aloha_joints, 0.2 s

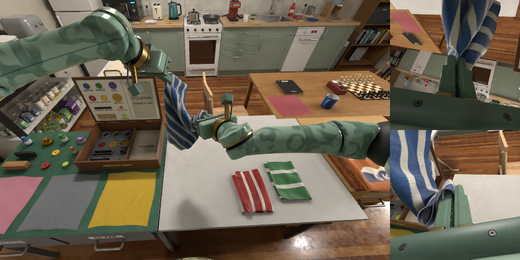R joints 76 32 -96 117 24 -76 -72, 526 -33 1159, 86 33 -38, 36 -93 0, 2. L joints 95 37 -82 100 93 -72 67, 570 86 1276, 56 -39 -74, 40 90 -18, 2. Torso joints 482. Base. Head 0 46. Camera 108 0 1521, 70 0 -72, 0 -100 0
[1.665, 0.648, -1.439, 1.737, 1.626, -1.264, 1.169, 0.02, 1.329, 0.566, -1.683, 2.040, 0.419, -1.326, -1.253, 0.02, 0.482, 0.000, 0.000, 0.000, 0.000, 0.800]

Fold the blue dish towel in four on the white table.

[1.590, 0.716, -1.404, 1.788, 1.545, -1.145, 1.065, 0.05, 1.349, 0.494, -1.617, 2.021, 0.621, -1.575, -1.205, 0.00, 0.482, 0.000, 0.000, 0.000, 0.001, 0.800]
